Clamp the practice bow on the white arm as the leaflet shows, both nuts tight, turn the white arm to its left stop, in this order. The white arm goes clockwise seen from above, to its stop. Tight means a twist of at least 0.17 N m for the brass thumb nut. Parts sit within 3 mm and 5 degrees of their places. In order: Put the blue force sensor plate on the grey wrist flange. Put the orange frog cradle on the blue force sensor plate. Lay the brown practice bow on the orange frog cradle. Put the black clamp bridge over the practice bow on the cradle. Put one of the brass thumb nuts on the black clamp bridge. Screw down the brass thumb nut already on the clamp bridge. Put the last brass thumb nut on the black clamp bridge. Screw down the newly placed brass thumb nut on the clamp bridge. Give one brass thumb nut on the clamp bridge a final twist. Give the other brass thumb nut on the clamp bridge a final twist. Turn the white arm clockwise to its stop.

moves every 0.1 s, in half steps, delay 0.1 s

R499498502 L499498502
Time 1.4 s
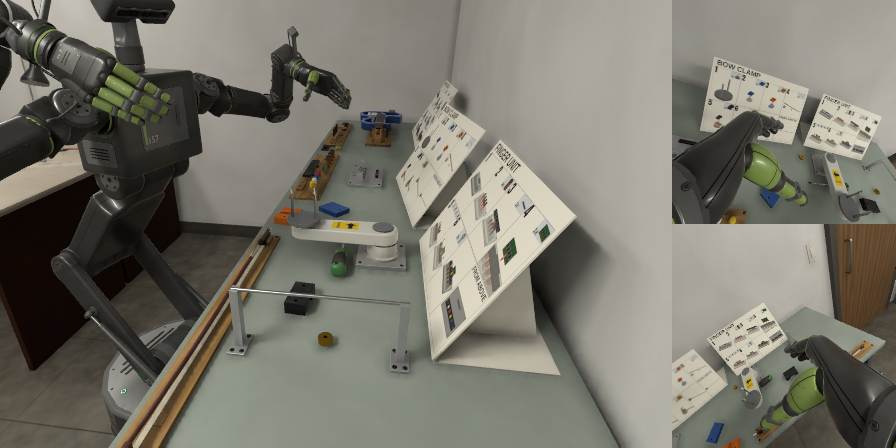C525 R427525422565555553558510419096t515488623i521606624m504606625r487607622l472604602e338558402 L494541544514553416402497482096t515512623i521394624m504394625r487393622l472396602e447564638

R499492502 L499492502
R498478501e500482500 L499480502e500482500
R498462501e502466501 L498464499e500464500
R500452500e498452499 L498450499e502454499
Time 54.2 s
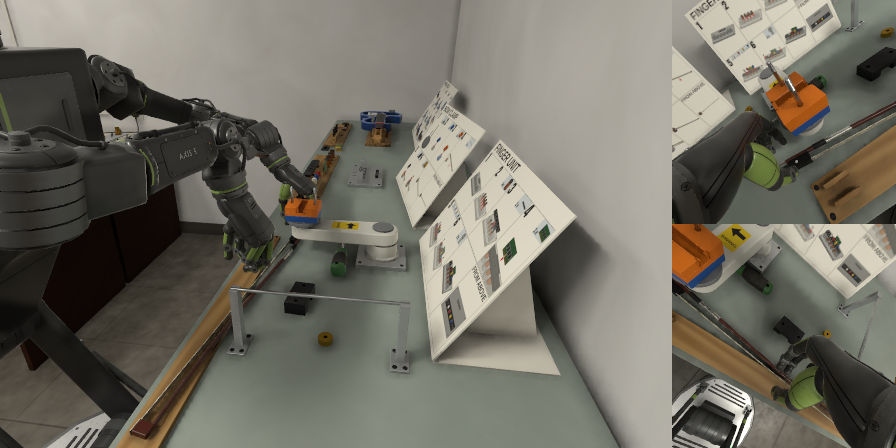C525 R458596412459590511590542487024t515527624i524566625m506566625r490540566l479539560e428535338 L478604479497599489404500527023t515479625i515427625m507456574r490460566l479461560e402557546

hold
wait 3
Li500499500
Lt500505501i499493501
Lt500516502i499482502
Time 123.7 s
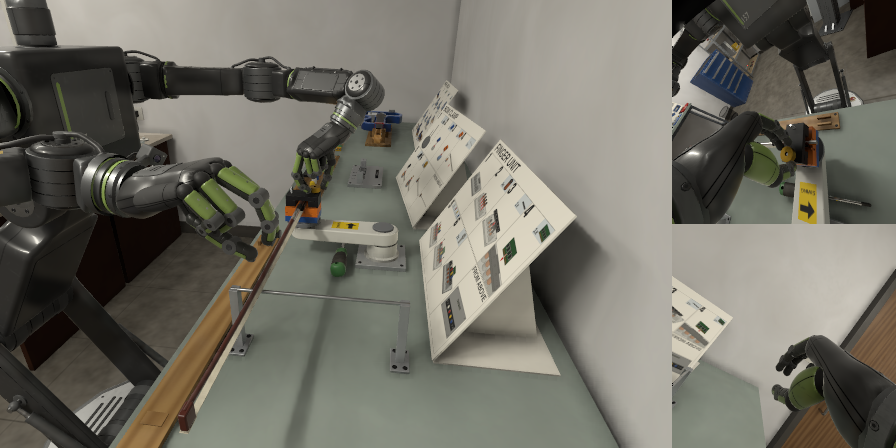C525 R478553345569570481567428482020t515529624i523564625m507565625r490540566l478539559e363526321 L490574462500600500593500537024t515472624i524434625m506433625r490458557l478459552e456528513

L496500501500430500500i500499500m500499500
L496498501500398500500r500500504l500500502e482508607
L495496503498390499500r500500502l500500502
L497494503498388499500r500500502e465490607
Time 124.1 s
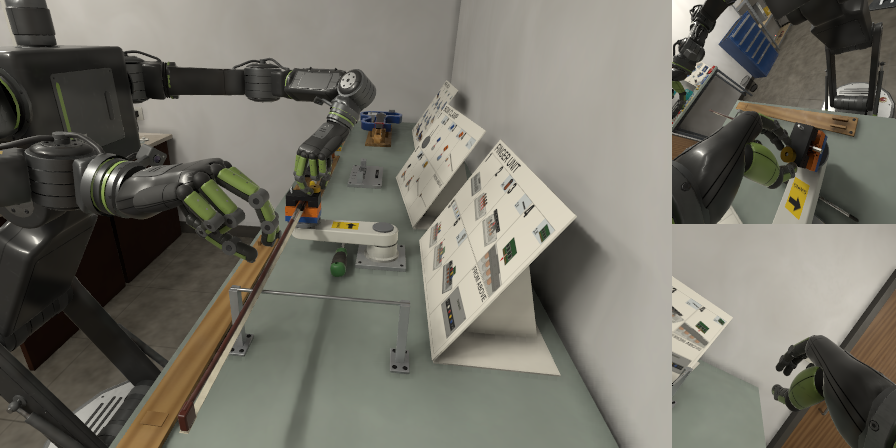C525 R478553345569570481567428482020t515529624i523564625m507565625r490540566l478539559e363526321 L489575462500600501561499579027t515474624i524433625m506432625r490459563l478461556e452529533

L496496501498392499500l500500502
L496496499496400499500r500500502e465462569
L496496499496412499500r500501501l501500502
L498496499498422499500
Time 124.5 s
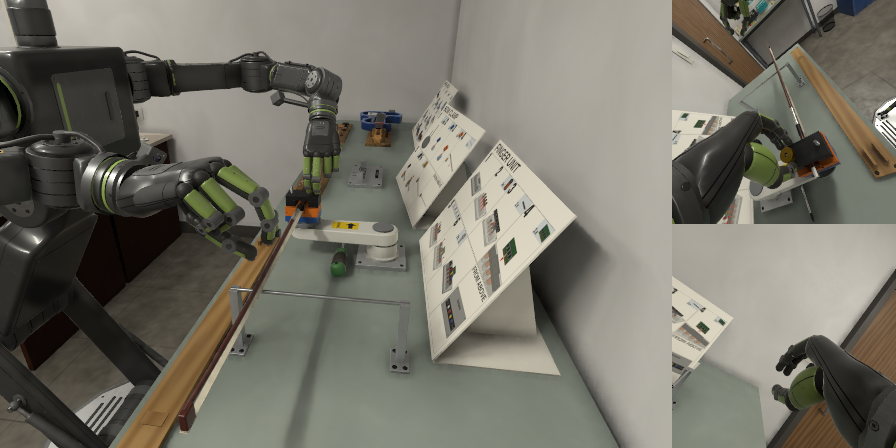C525 R478553345569570481567428482020t515529624i523564625m507565625r490540566l478539559e363526321 L489575462500600501488499599027t515474624i524433625m506432625r490459566l478461559e445522548

L498496499498428499500
L498496501498430499500
L496498501499428502500e499454489
L496498499499426502500
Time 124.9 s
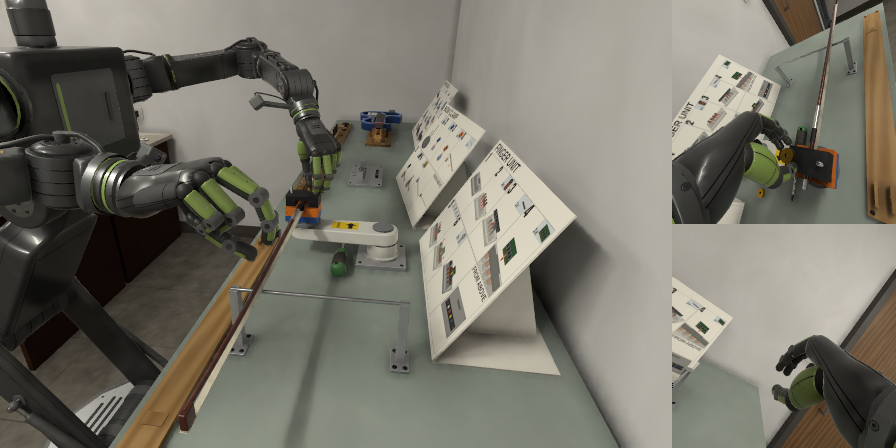C525 R478553345569570481567428482020t515529624i523564625m507565625r490540566l478539559e363526321 L488575462500600500437500578027t515474624i524433625m506432625r490460566l479461560e443514549

L498496499500422500500
L498498499500416500500
L500498500500406500500e528482433
L500500500500396500500
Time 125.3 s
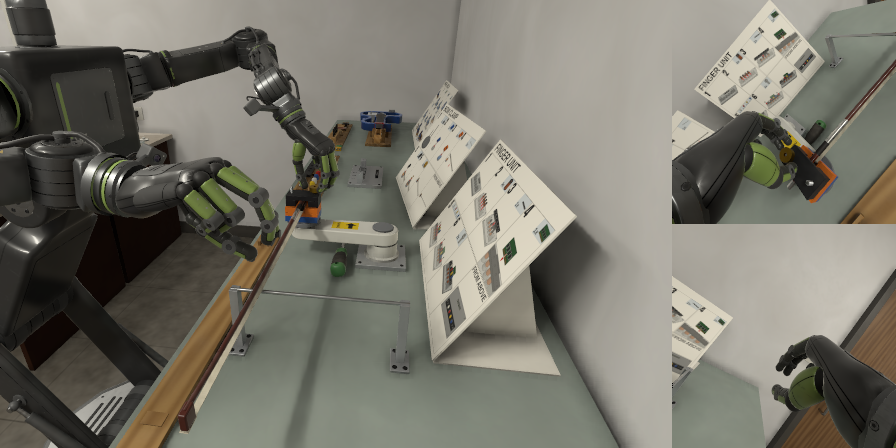C525 R478553345569570481568428482020t515529624i523564625m507565625r490540566l478539559e363526321 L488575462500600500404500528027t515474624i524433625m506432625r490460566l479461560e447510540

L500498500502390501500
L498500499502388501500t500499500i500501500m500502500e530500396
L499502502502386501500t500496500i500504500m500505500
L499502504501388502500e516508401
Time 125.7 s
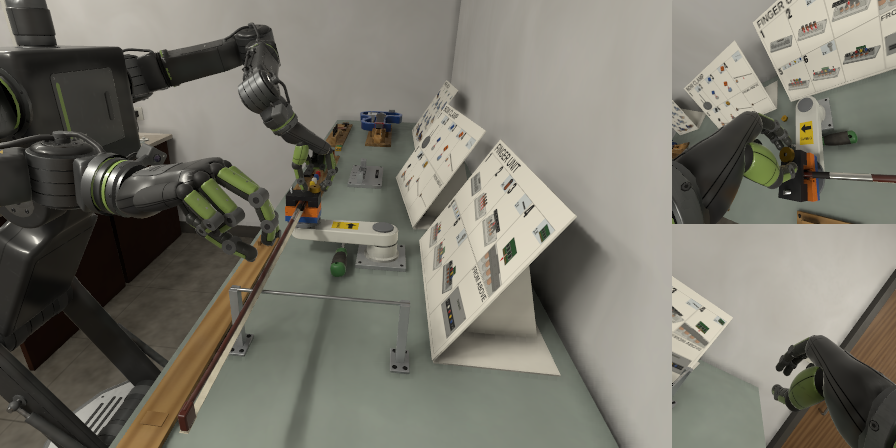C525 R478553345569570481567428482020t515529624i523564625m507565625r490540566l478539559e363526321 L489575461501600499414500450026t515473624i524433625m506433625r490460566l479461560e453509520

L495502503501420502500t500496500i500504500m500499500
Lt500499500i499500500m500502499
L495498503499492502500t500494498i499502499m500505498r500500499l500500498
Lt501490497i499505498m500508497r500500497l500500497
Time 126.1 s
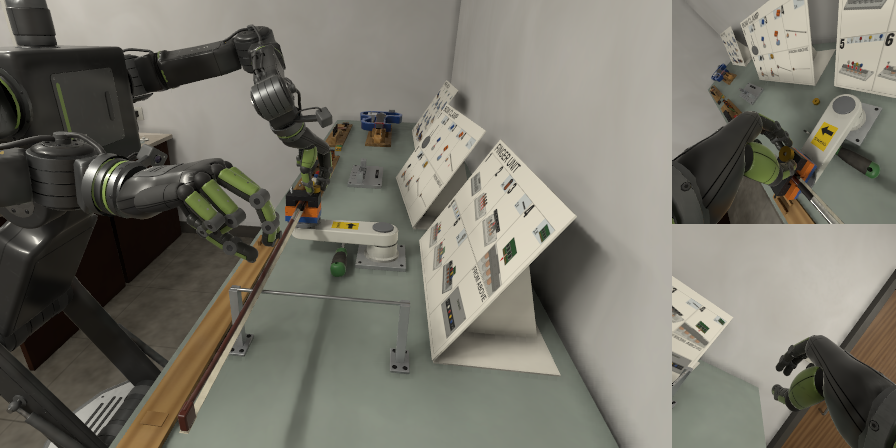C525 R478553345569570481568429482020t515529624i523564625m507565625r490540566l478539559e363526321 L489575461501600500445500416020t515470624i524435625m506433626r490460566l479461560e454510511

L495498503500502500500t500492498i499505499m500506498
L495498503500534500500t500490497i499505499m499506498r500500497l501500497e496488520
L497498503500578500500t500489497i499506499m499507498r500500497
L495498503500604500500t500487496i499507498m500508497l501499498
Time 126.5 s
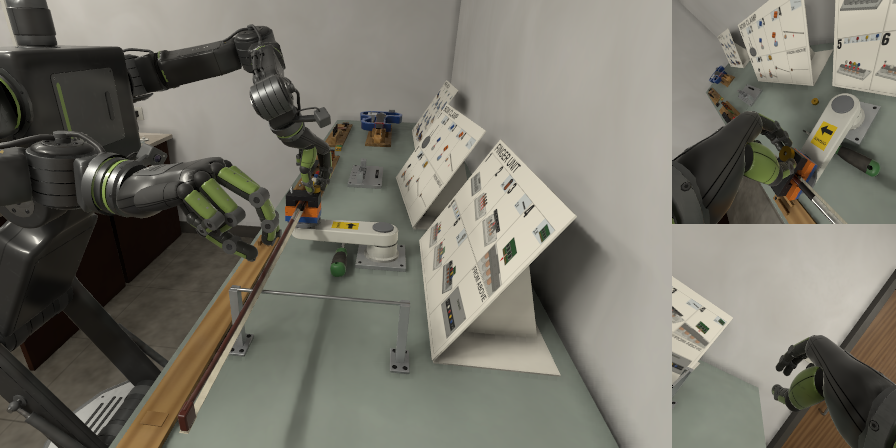C525 R478553345569570481567428482020t515529624i523564625m507565625r490540566l478539559e363526321 L489575462500600500432500427018t516468624i523436625m506435625r490460562l479461556e453508517

L494498505500612500500t500489496i499506498m500507497r500500497l500500498e479492594
L495498503498612499500t500488496i499507498l500500498
L497498503498610499500t500487496r500499497l500500498
L497498503500604500500l500499498e468510580
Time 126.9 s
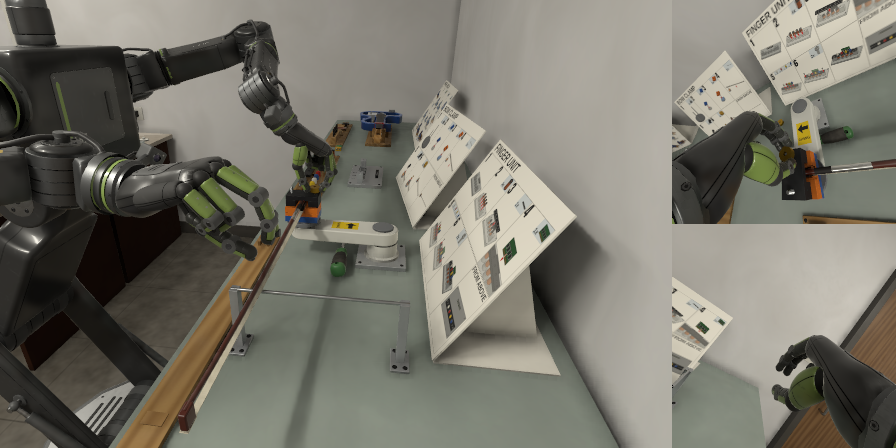C525 R478553345569570481567428482020t515529624i523564625m507565625r490540566l478539559e363526321 L489575462500600500400500501017t516468623i524437625m506435625r490460559l479461554e448509538

L497496503498592499500i499506498e471498558
L499496504498584499500r499499499l500499499
L499498504498576499500
L501498504498568499500
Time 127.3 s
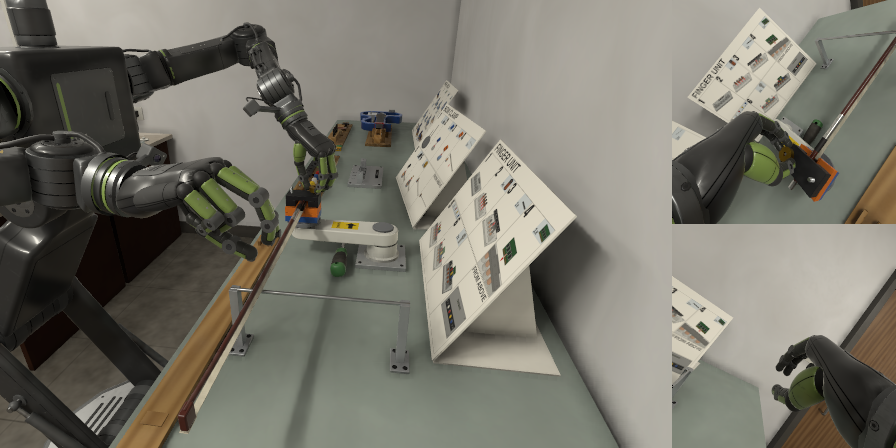C525 R478553345569570481567428482020t515529624i523564625m507565625r490540566l478539559e363526321 L488575462500600501423499564017t516468623i523437625m506435625r490459557l478459552e443510548

L501498504498566499500r500499499l500499499
L501498502501568498500t499489497i499505499m500506498e507548504
L501498502501572498500t499487496m500507498r500498499e514570496
L501498502498574499500e520582483
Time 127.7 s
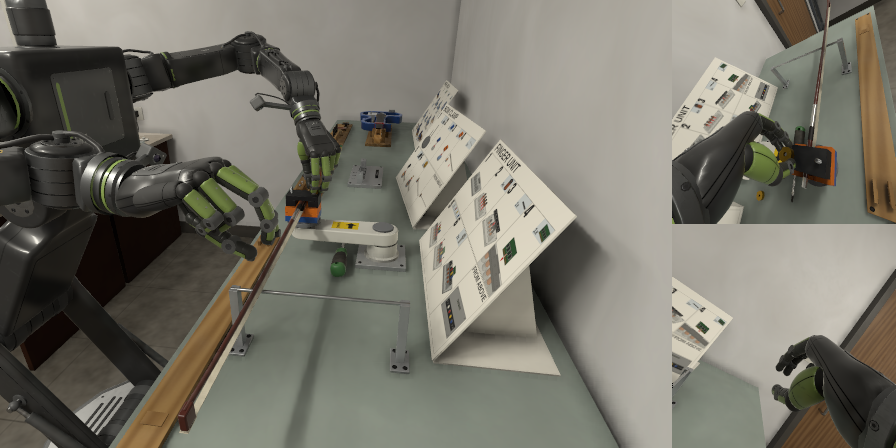C525 R478553345569570481567428482020t515529624i523564625m507565625r490540566l478539559e363526321 L488575462500600501464499593017t516468624i523437625m506436625r490458556l478458551e444520549

L501498502499584502500e523576463
L501500502500596500500
L500500500500606500500
L500498500500610500500t499487496i499506498m500506498
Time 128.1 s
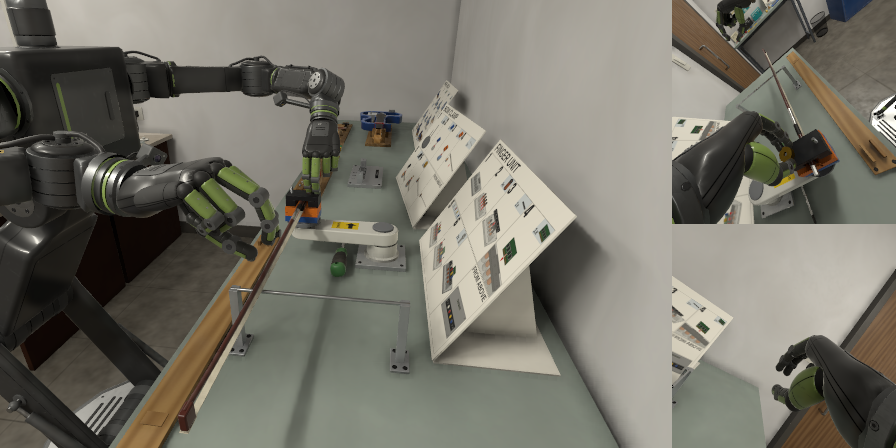C525 R478553345569570481568428482020t515529624i523564625m507565625r490540566l478539559e363526321 L489575463501600500529500596017t516468624i523437625m506436625r490457556l478458551e450531537

L500498500502612501500t499494498i500503499m500503499e535492379
L498498499502612501500t500501500i500499500m500499500
L496496499502556501500t500503500i500498500m500498500
L496496501502466501500t499503500i500497500m500497500
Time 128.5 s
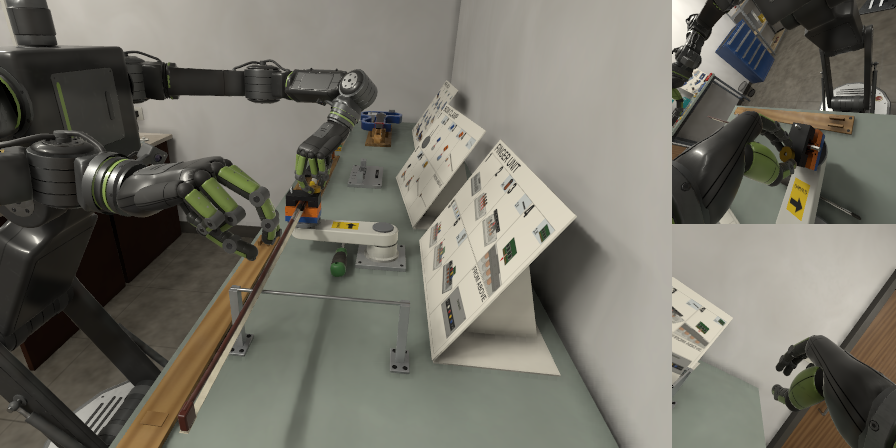C525 R478553345569570481568428482020t515529624i523564625m507565625r490540566l478539559e363526321 L489575462500600499588500547020t517471624i524436625m506435625r490457556l478458551e455530517

L494496507502408501500e483506595
L495496509500390500500e470502612
L496496505500388500500e464492604
L496498501500390500500t500501500i500499500r500502504l500502504
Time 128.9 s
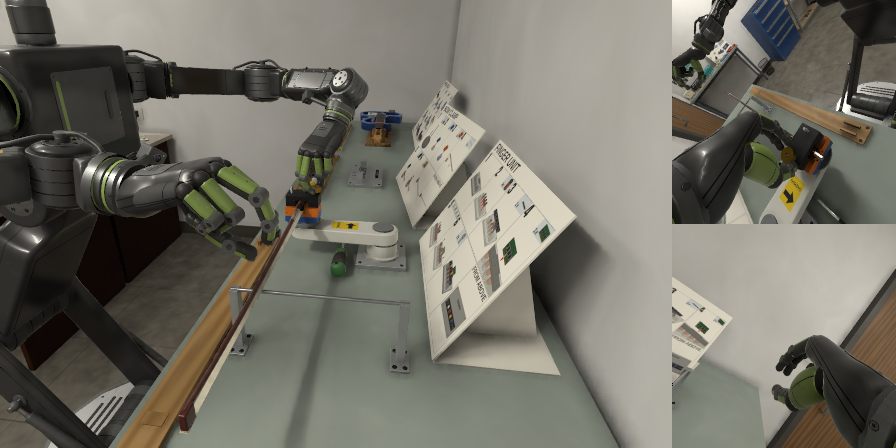C525 R478553346569570481567428482020t515529624i523564625m507565625r490540566l478539559e363526321 L489575463501600500541500591025t516472624i524433625m506432625r490457556l478458551e449530539

L497496497498400499500r500501503l500501503e466468567
L497494497498412499500r500503504l501502504
L496496499498420499500r500501505l501501504
L496500501498424499500r500500504l501501504
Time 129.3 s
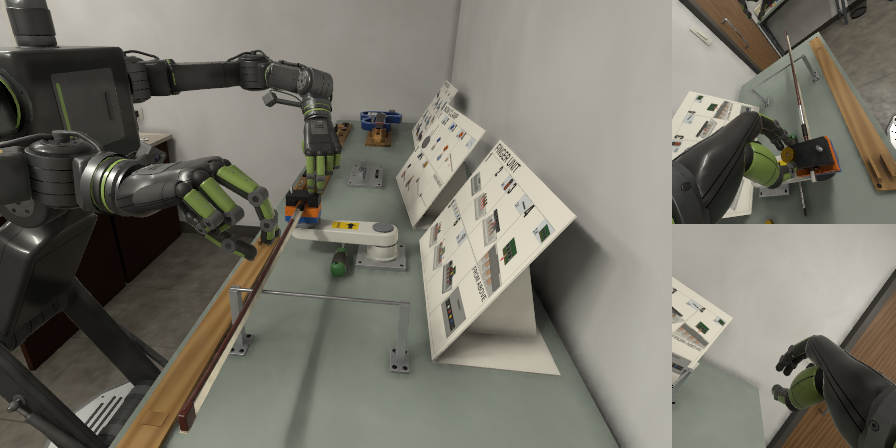C525 R478553345569570481567428482020t515529624i523564625m507565625r490540566l478539559e363526321 L488574462500600500472500596026t516473624i524433625m506432625r490460560l478460555e444523550

L498498501499426502500t499501500r500500504l500500504
L498498501499428502500l500500502e504464487
L496498499500422500500r500500502
L496496499500414500500r500500501e516474465
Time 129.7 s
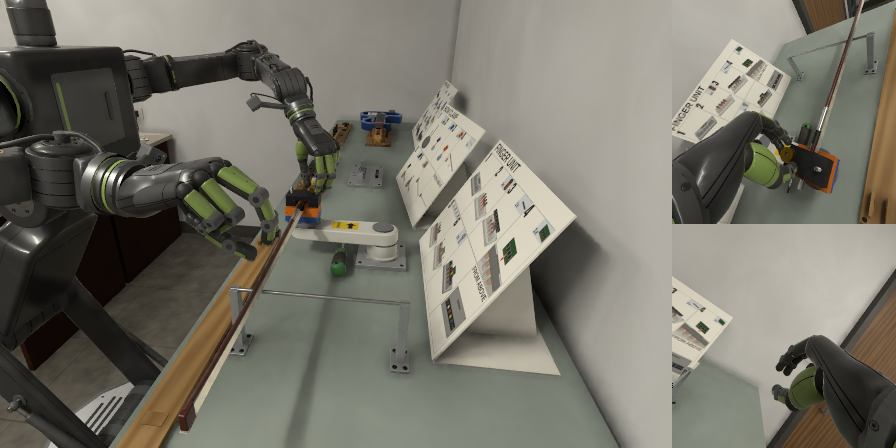C525 R478553345569570481567428482020t515529624i523564625m507565625r490540566l478539559e363526321 L488575462500600500425500566027t515474624i524433625m506432625r490460565l478461559e444516549

L498498499500410500500r500500501
L500498500500400500500
L500498500500392500500e536490411
L500500500502388501500
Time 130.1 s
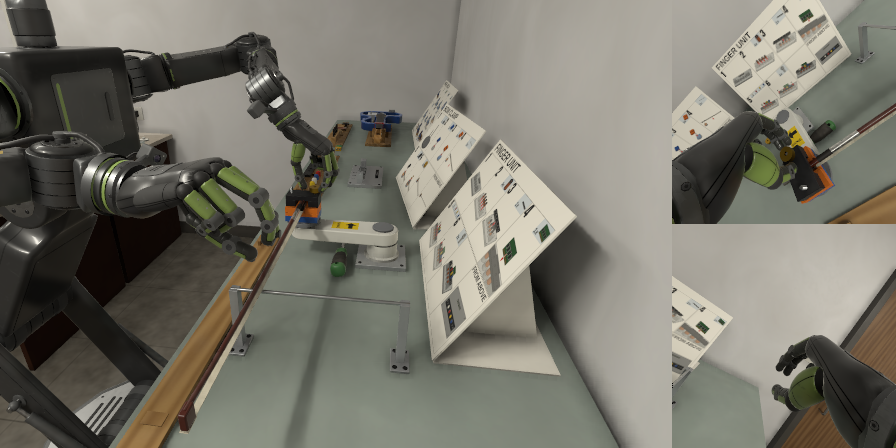C525 R478553345569570481567428482020t515529624i523564625m507565625r490540566l478539559e363526321 L489575462500600499400500501027t515474624i524433625m506432625r490460566l478461559e450514535

L499500502501386502500t500496500i500504500m500505500e529498394
L499504504501388502500e521502400
L499502504502400501500i500504500m500505500e510486407
L495500503502438501500t500497500i500503500m500500499
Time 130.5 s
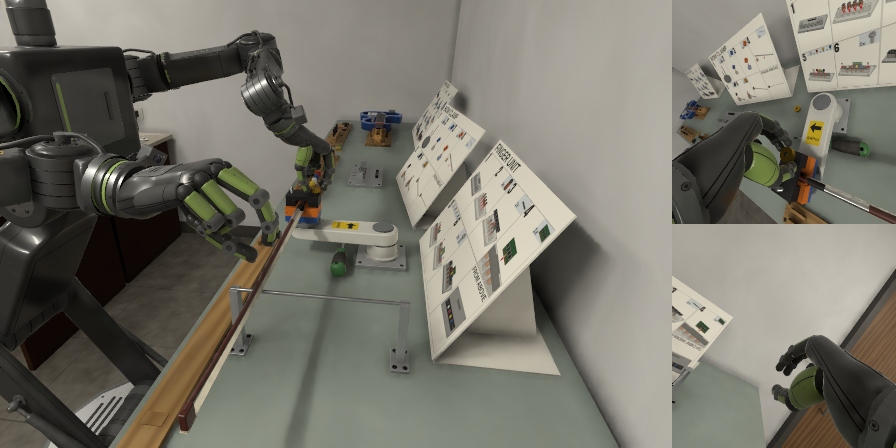C525 R478553345569570481567428482020t515529624i523564625m507565625r490540566l478539559e363526321 L489575462501600499431500427021t515471624i524436625m506435626r490460566l478461559e454512515

Lt500501500i499500500m500502499
Lt501494499i499503499m500505498r500500499
L497498503499500502500t501490497i499505498m500508497r500500497l501500497
Lt501492498m500506498
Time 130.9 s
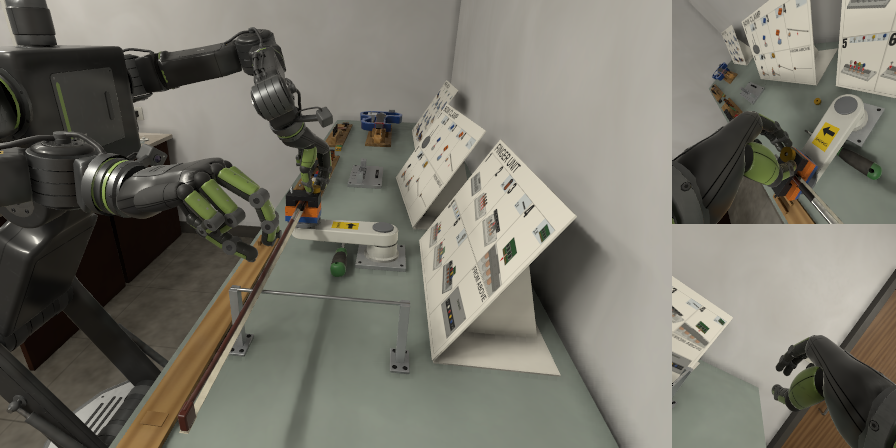C525 R478553345569570481568428482020t515529624i523564625m507565625r490540566l478539559e363526321 L489575462501600500445500416018t515470624i523437625m506436625r490460565l478461559e454512512

L496498501500510500500t501490497m500506498r500500497
L496498499500552500500t501491498r500500497l501499498e494486534
L496498499500592500500i499505499m500507498l501499498
L496498501498608499500t500490497i499506498m500508497r500500497l500500498e481486586
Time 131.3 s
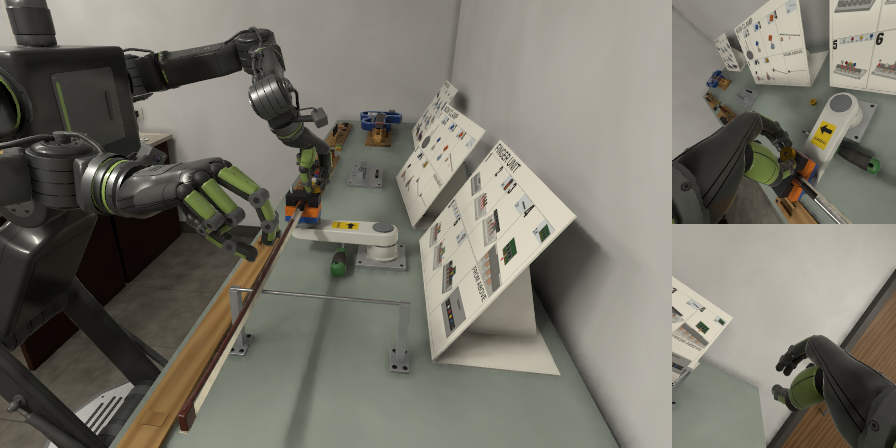C525 R478553345569570481567428482020t515529624i523564625m507565625r490540566l478539559e363526321 L489575462500600500426500433017t516468624i524437625m506436625r490460561l479460555e453509520

L496498501498612499500t500488496i499507498m500509496l500500498
L496498499498612499500t500487496i499508498r500499497l500500498e472506598
L496498499498608499500i499507498l500499498
L496496501498598499500r500499498e471512571
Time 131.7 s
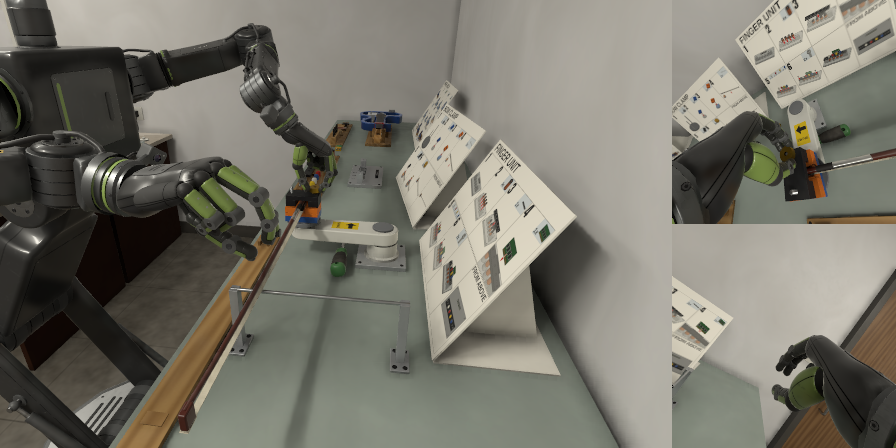C525 R478553345569570481567428482020t515529624i523564625m507565625r490540566l478539559e363526321 L489575462500600500400500509016t515468624i524438625m506436625r490459558l479460553e447510540

L496496501498588499500l500499499e472498552
L496498501498582499500r499499499l500499499
L498498501498574499500
L499496502500570500500
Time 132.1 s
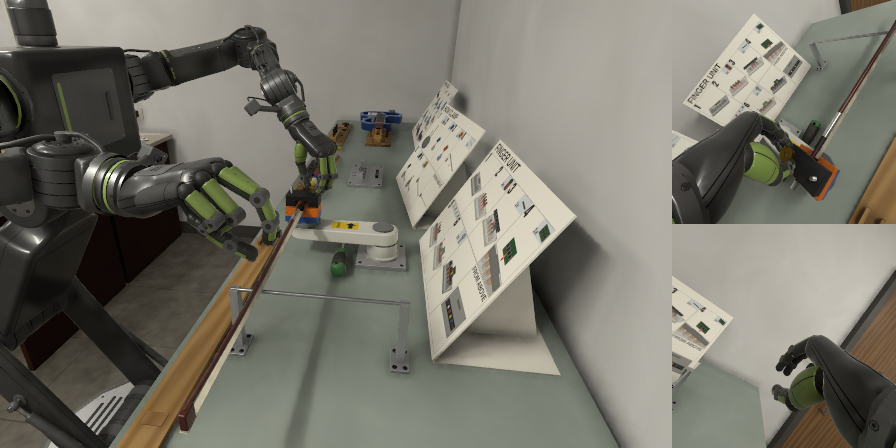C525 R478553345569570481568428482020t515529624i523564625m507565625r490540566l478539559e363526321 L489575462500600500427500568016t515468624i523438625m506436625r490458557l478459551e443511548

L499496502501570498500r500499499
L499498502499572498500e510562501
L499498502498574499500e515582492
Re502498501 L499498502500580500500e521584471
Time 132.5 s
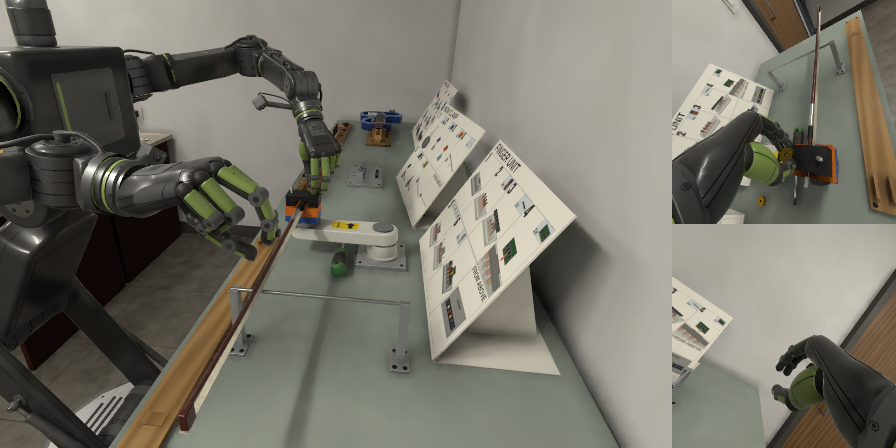C525 R478553345569570481567428482020t515529624i523564625m507565625r490540566l478539559e363526321 L489575462500600500471500596016t516469624i523439625m507437625r490458556l478458551e445523549

L499498502500594500500
L499500502500604500500
L499500502500608500500
L498498501502612501500t499491497i499503499m500505498
